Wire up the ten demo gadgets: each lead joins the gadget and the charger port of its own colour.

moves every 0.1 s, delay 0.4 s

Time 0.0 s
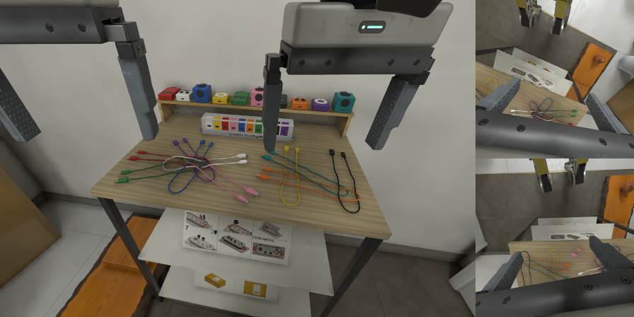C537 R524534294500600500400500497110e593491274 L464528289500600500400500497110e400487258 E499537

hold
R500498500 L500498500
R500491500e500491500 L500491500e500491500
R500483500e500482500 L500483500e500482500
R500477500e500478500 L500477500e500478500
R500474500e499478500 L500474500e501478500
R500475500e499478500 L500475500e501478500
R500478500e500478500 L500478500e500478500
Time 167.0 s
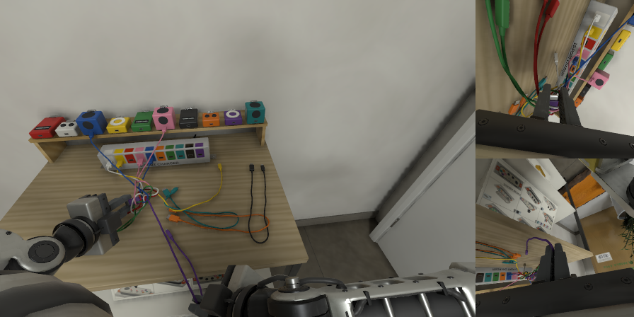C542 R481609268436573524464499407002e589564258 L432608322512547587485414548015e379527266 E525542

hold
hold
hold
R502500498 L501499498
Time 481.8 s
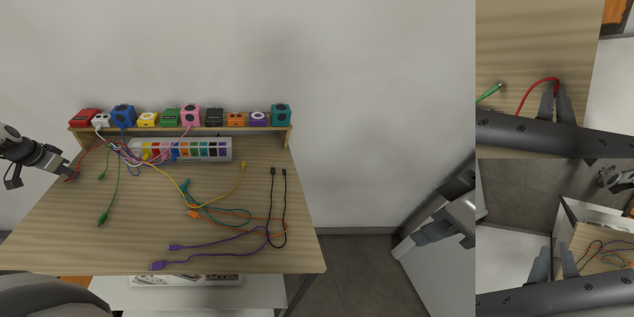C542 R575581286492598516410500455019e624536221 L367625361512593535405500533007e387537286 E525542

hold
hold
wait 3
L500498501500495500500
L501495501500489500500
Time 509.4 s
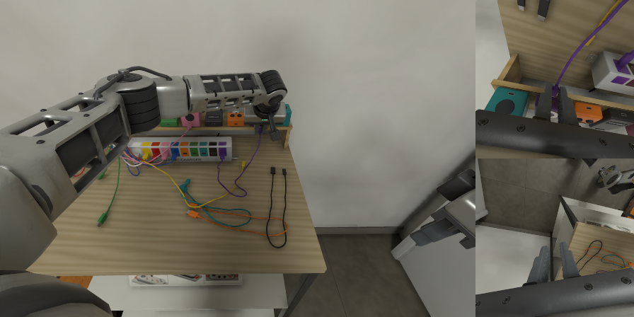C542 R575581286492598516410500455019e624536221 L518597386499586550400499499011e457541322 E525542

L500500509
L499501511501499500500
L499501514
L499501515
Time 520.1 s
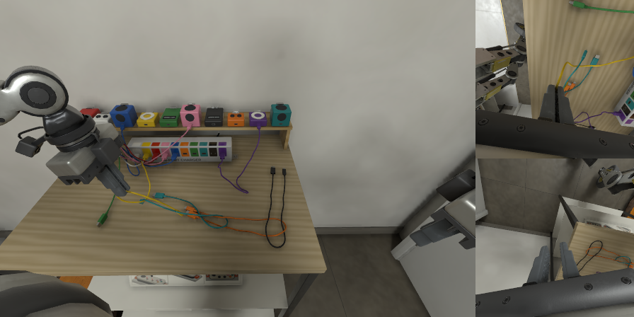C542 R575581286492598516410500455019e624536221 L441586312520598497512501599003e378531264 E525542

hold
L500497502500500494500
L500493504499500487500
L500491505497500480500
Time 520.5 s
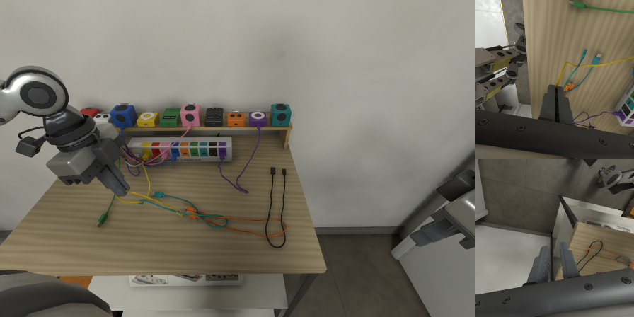C542 R575581286492598516410500455019e624536221 L441586312520598497512501599003e378531264 E525542

L501490505496500475500
L502489506496500473500
L502489506497501475500
L506498498499509486500
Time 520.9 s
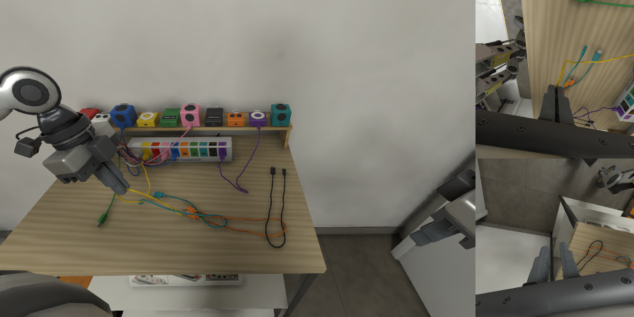C542 R575581286492598516410500455019e624536221 L441584313532594495512501599003e377531259 E525542

L510508488500518497500
L513516485501522503500
L512518488501520504500
L508515492501513503500
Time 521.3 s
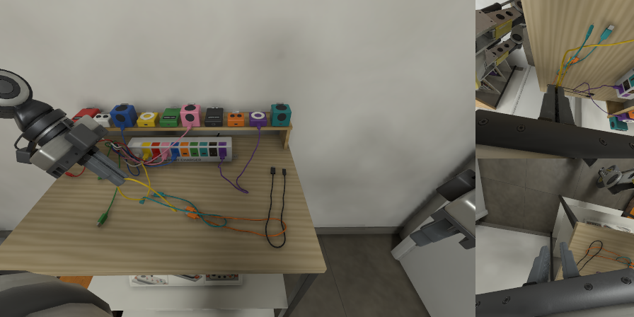C542 R575581286492598516410500455019e624536221 L442580315564576490515501599003e377533256 E525542

L504509496500506502500
L502504498500502501500
hold
hold
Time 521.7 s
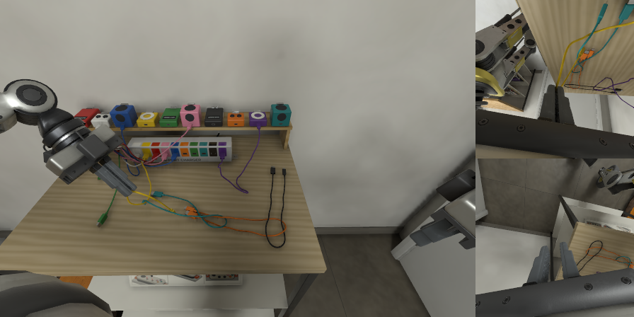C542 R575581286492598516410500455019e624536221 L447586310556578473543500590003e378532265 E525542

hold
hold
L501498504500494501500
L502496508499487502500
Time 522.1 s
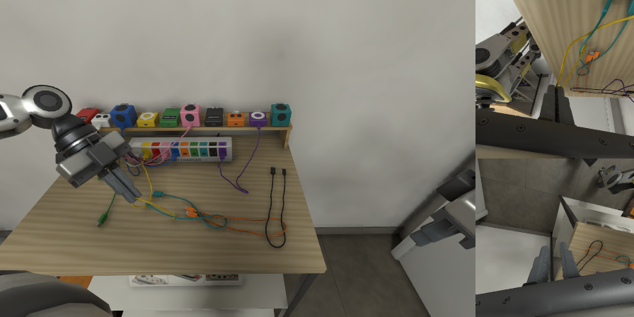C542 R575581286492598516410500455019e624536221 L448588309554579471546501589003e379532266 E525542

L503494511499480504500e499502490
L503494512499475505500e499503488
L504495511499473505500
L504496510498473505500
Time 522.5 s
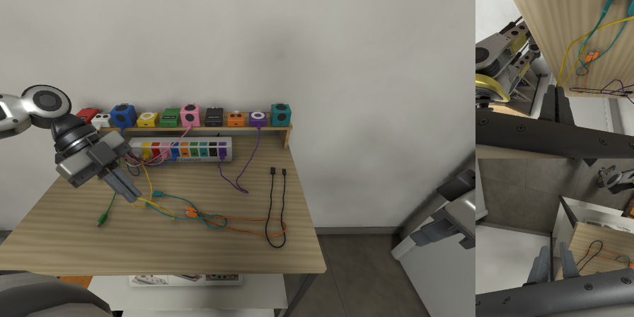C542 R575581286492598516410500455019e624536221 L448587310555580475540501592003e378532265 E525542

L503497510498473505500
L503497511499472505500
L504497510499472505500
L504497510498473505500
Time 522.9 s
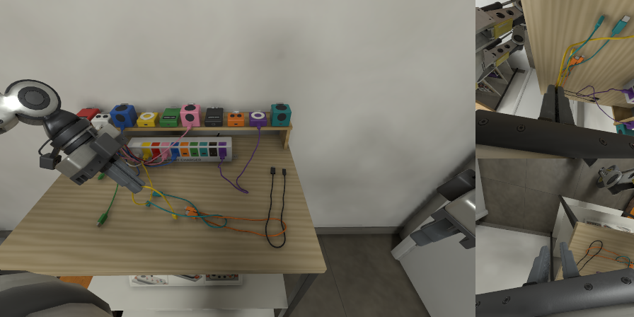C542 R575581286492598516410500455019e624536221 L450585315555583494504505600003e377532260 E525542

L503498510498473505500
L503499510498472505500e502501512
L504499510498472505500e503503517
L504499510498473505500
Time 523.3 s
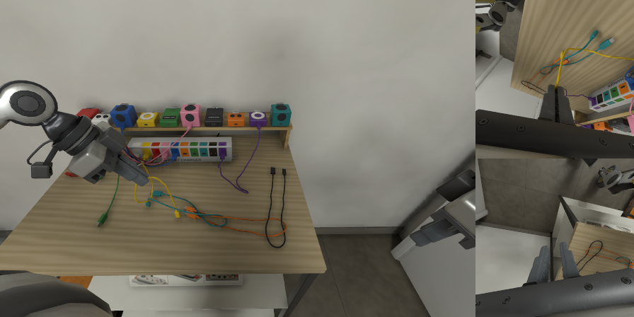C542 R575581286492598516410500455019e624536221 L451584319547587513463506593003e377530259 E525542

L504500510499475505500
L504500510499478504500
L504500508499484503500
L503500506499490502500
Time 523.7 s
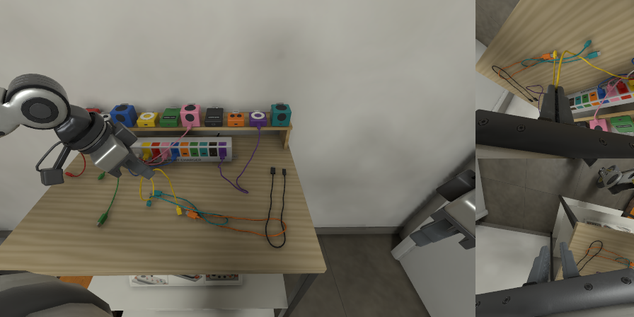C542 R575581286492598516410500455019e624536221 L453583324532591527429504571003e379531266 E525542

L501500503500495501500
L500500501500498500500
hold
hold
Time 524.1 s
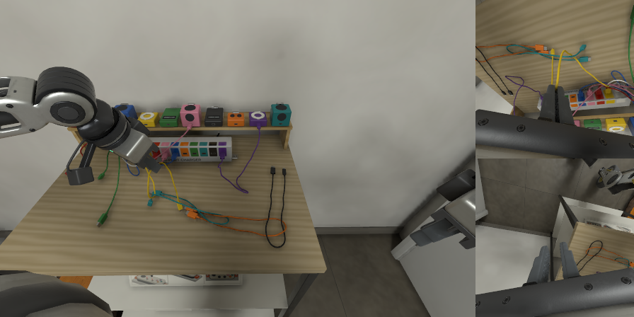C542 R575581286492598516410500455019e624536221 L455583328518593533412500548003e382531276 E525542

hold
hold
hold
hold
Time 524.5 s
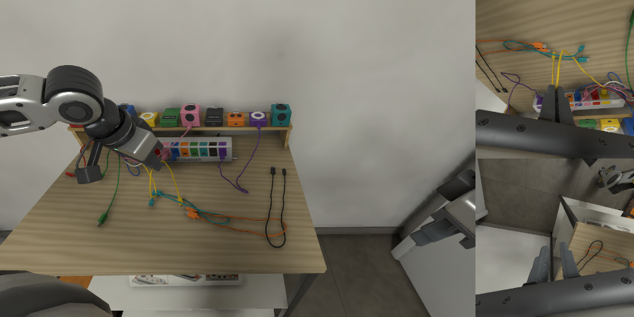C542 R575581286492598516410500455019e624536221 L455583328516593533411500545003e382531276 E525542

hold
hold
hold
hold
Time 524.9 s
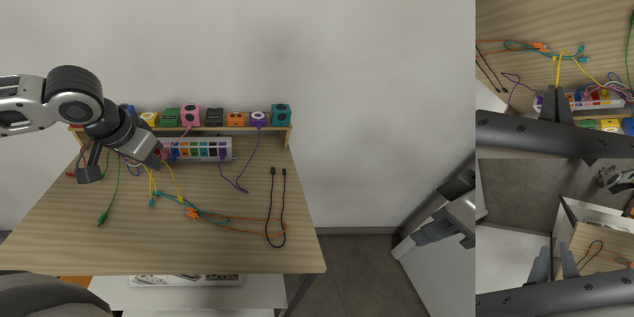C542 R575581286492598516410500455019e624536221 L455583328517593533411500545003e382531276 E525542

hold
hold
hold
hold
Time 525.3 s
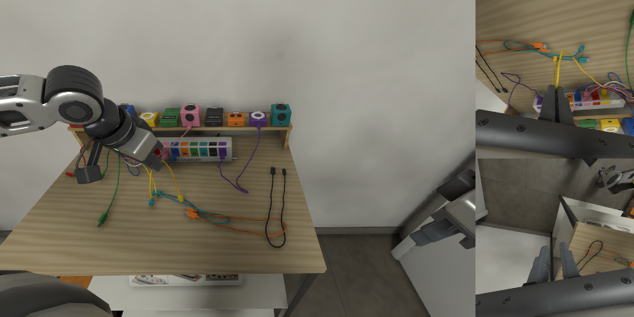C542 R575581286492598516410500455019e624536221 L455583328517593533411500545003e382531276 E525542

hold
hold
hold
hold
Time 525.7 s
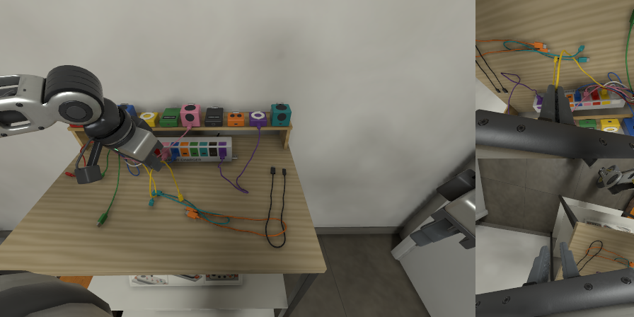C542 R575581286492598516410500455019e624536221 L455583328517593533411500545003e382531276 E525542

hold
L497497506500503500500
L494493514500506500500
L490493524500509500500
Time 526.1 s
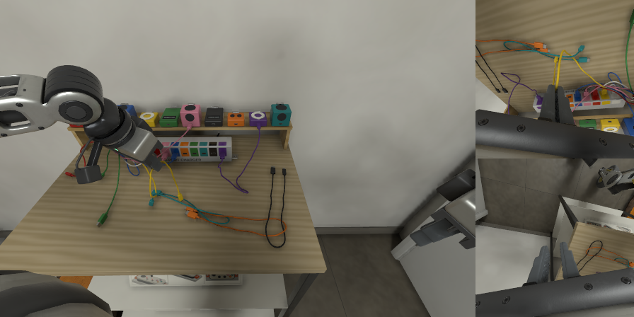C542 R575581286492598516410500455019e624536221 L455583328517593533411500545003e382531276 E525542

L487495529500511500500
L486498529500511500500
L487501525500510500500
L490504521500510500500
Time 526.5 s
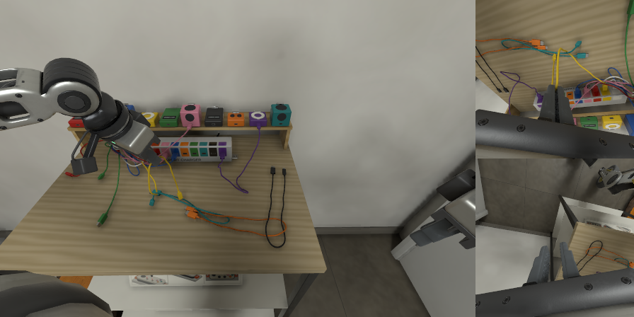C542 R575581286492598516410500455019e624536221 L452581334519593531415500553003e382531276 E525542

L493507516501510500500
L498508503501506500500
L504509488
L509512476
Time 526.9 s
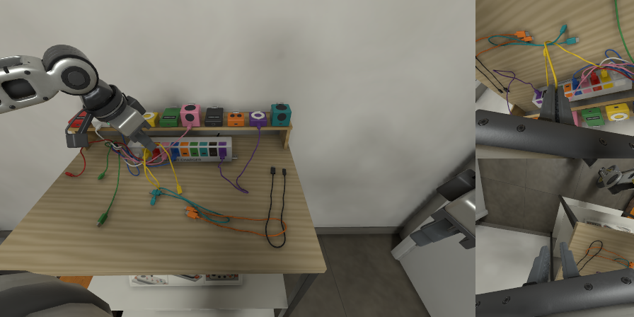C542 R575581286492598516410500455019e624536221 L447581345524593527424500565003e383531278 E525542

L512514470
L514515468
L514516468499500500500
L514518469498498501500
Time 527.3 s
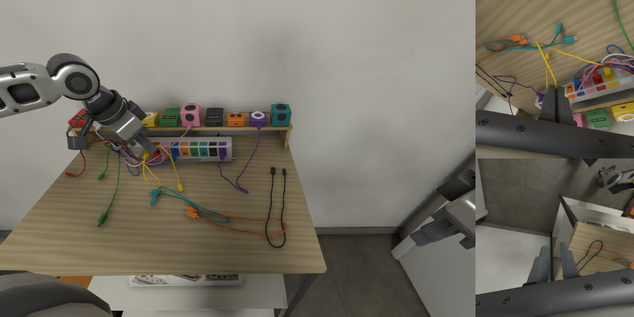C542 R575581286492598516410500455019e624536221 L448586342525593527428500569003e382531277 E525542

L513520470496495502500
L512523473495492503500
L511526475495491504500
L511528476495491504500
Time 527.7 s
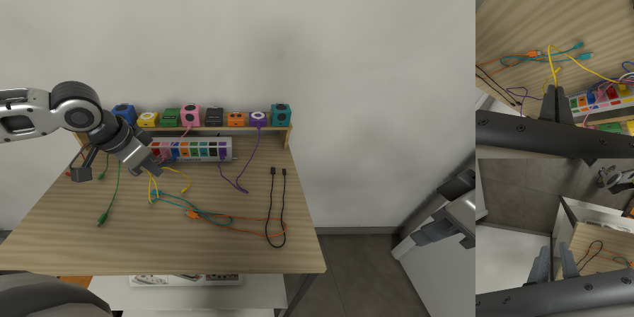C542 R575581286492598516410500455019e624536221 L454593328524593526427500568003e381530274 E525542

L511530478494491504500
L509531480494491504500
L508532482495492503500
L507530485497493503500e515511522
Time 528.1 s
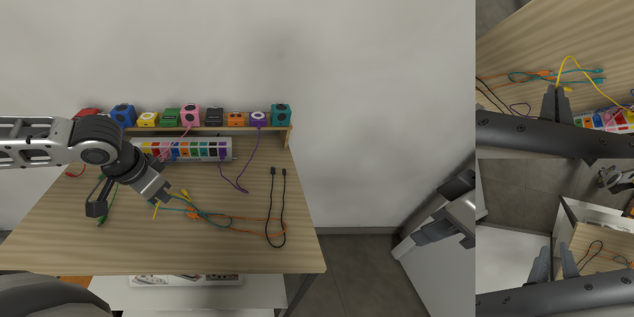C542 R575581286492598516410500455019e624536221 L459604317517596522419500559003e384533281 E525542

L506526488497495502500
L505519493498497501500
L502513495499498501500
L501506497
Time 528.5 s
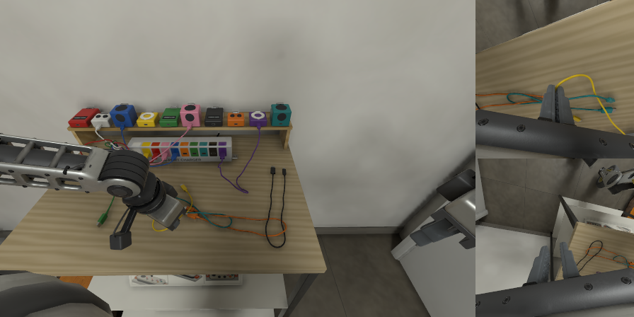C542 R575581286492598516410500455019e624536221 L463617309509598517413500549003e390538291 E525542

hold
hold
hold
L500500501499500500527
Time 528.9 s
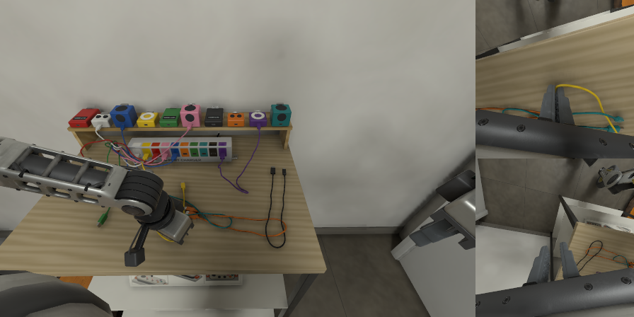C542 R575581286492598516410500455019e624536221 L464624306507599515411499546003e394541295 E525542

L500501501
L500499500
L500496500
L500490507
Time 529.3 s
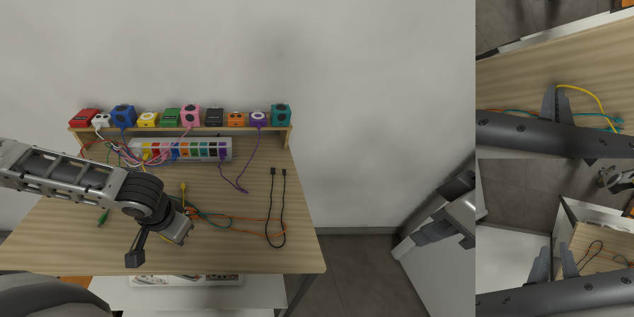C542 R575581286492598516410500455019e624536221 L464624306507599515411500546010e394541295 E525542

L500483516501499500500
L498475526502498499500
L497470532504496498500
L495470530507493497500
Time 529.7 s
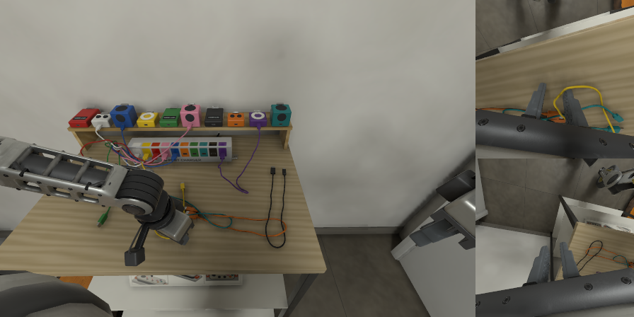C542 R575581286492598516410500455019e624536221 L464622308507599514411500546030e393541295 E525542

L494472526510490496500
L493476531512489495500
L492480540512489496500
L492483546512489497500
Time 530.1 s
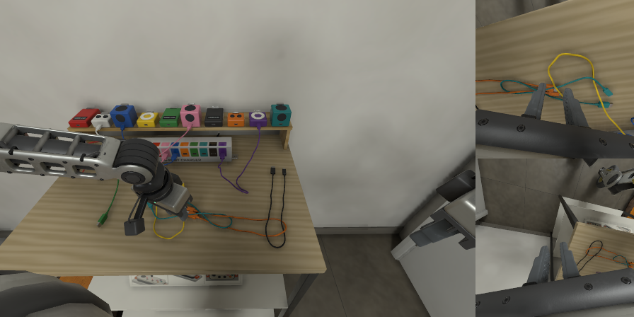C542 R575581286492598516410500455019e624536221 L463610320509597521408500540030e390537291 E525542

L492487547511490497500
L494499540509492498500
L495512531506495499500
L497517518503498500500
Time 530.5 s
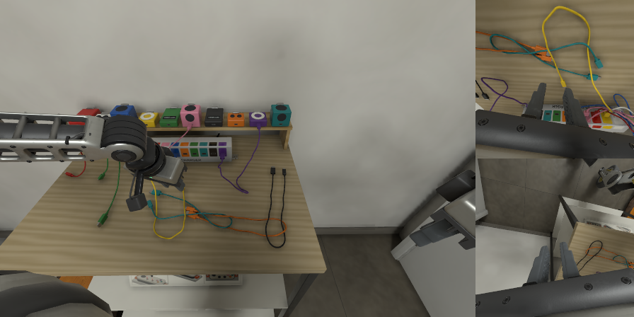C542 R575581286492598516410500455019e624536221 L459601336509591539403499524030e388535289 E525542

L499515508502499500500
L500508502
hold
hold
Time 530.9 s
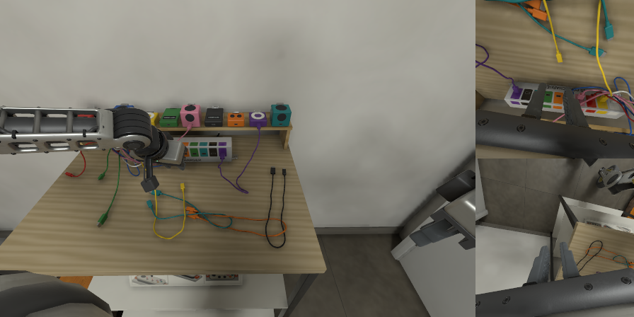C542 R575581286492598516410500455019e624536221 L457603349507587548401500516030e391536292 E525542

L501506499500497500500
L502511499500493500500
L501514500500489500500
L500514500500486500500
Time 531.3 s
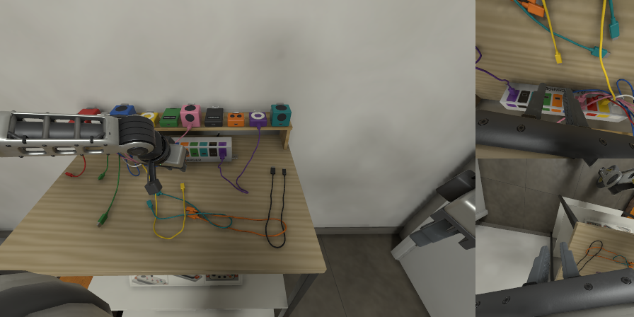C542 R575581286492598516410500455019e624536221 L457605350507587549401499516030e391537292 E525542

L500515499500485500500e513505514
L500515499500485500500
L499516500500485500500
L498520499500485500500
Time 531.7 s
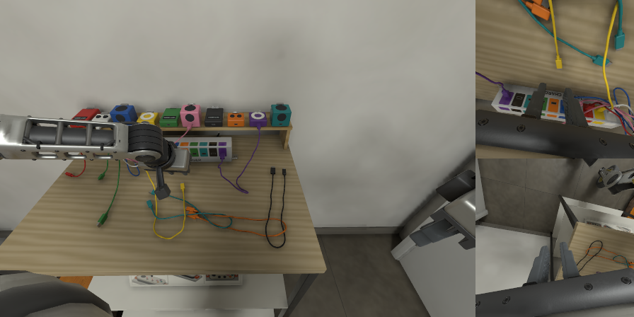C542 R575581286492598516410500455019e624536221 L457611350500587550400500501030e394540296 E525542

L499521499500489500500
L499520500500493500500
L499516500
L500510500
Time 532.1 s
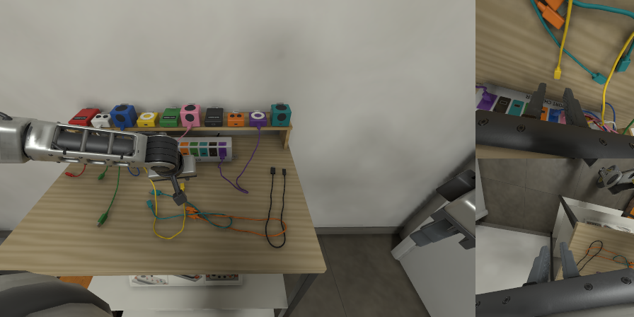C542 R575581286492598516410500455019e624536221 L457618350489587548402500478030e400543302 E525542

L500505499
hold
hold
L500502500499500500471
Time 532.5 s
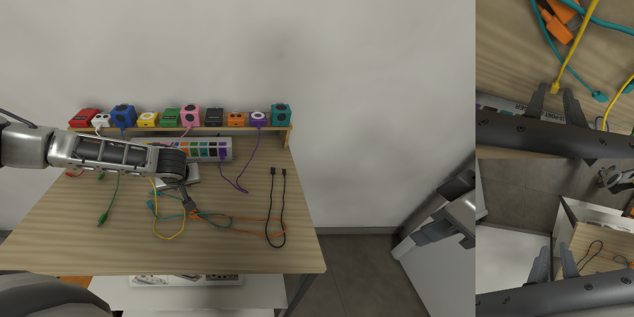C542 R575581286492598516410500455019e624536221 L457625349486587548404500472029e403546303 E525542

hold
hold
hold
hold
hold
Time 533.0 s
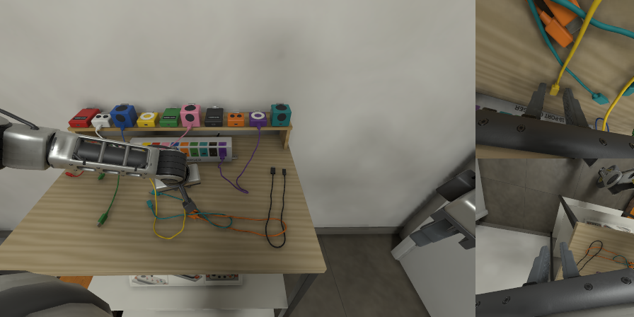C542 R575581286492598516410500455019e624536221 L457625350486587548404500472012e403546304 E525542

L504490498500505501500
L510478495500510501500
L523470489500517500500
L535470483500522500500
L543476478500524500500
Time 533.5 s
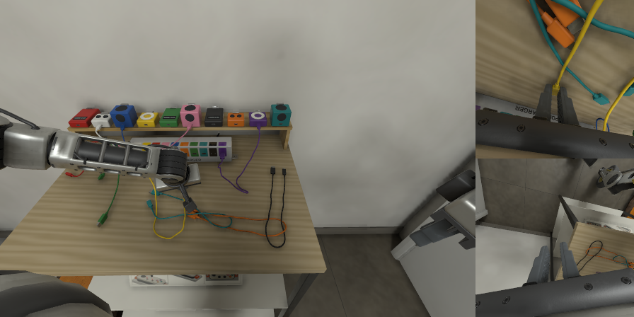C542 R575581286492598516410500455019e624536221 L457625349486587547404500472011e403546303 E525542

L547485474499524500500e513498512
L547493469499526499500e516499513
L544497465500527499500
L538502460500528500500
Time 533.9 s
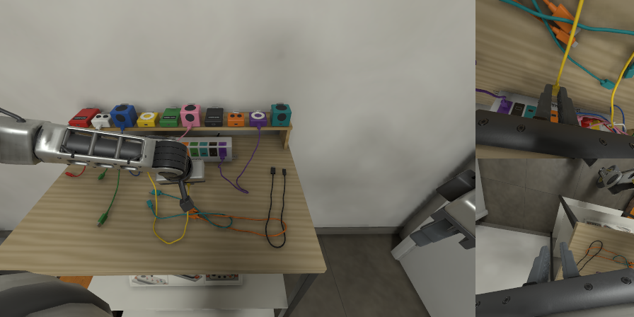C542 R575581286492598516410500455019e624536221 L469613344499587550400499499011e403543304 E525542

L532506457500530500500
L526509456499530499500
L521511458499530499500
L515512465500530500500
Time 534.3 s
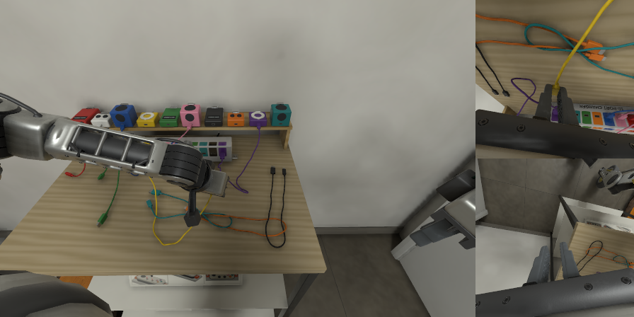C542 R575581286492598516410500455019e624536221 L488610330518587546407500537011e409544309 E525542

L511513472500530500500e499498500
L507514479499530500500e496493500
L503514486499530500500e496492499
L501514492500527500500e497493500
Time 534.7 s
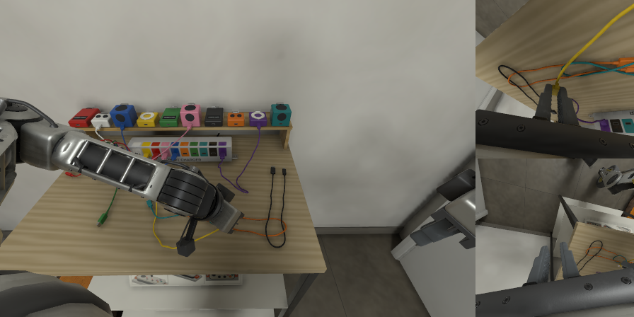C542 R575581286492598516410500455019e624536221 L499614312537587533433500574011e411547309 E525542

L500514495500523499500e501495501
L500513497500517500500e504495504
L500510498500511500500
L500505499500506500500
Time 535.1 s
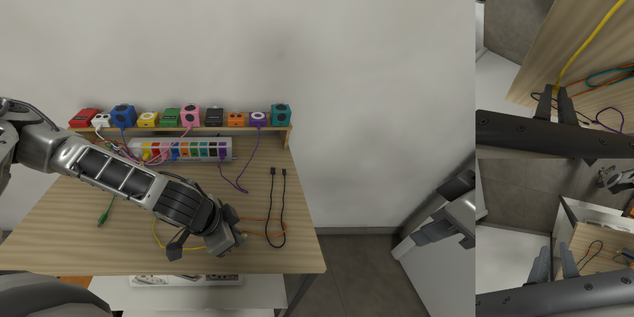C542 R575581286492598516410500455019e624536221 L501620303547587513472500596011e410545309 E525542

hold
hold
L500501501500500500518
hold
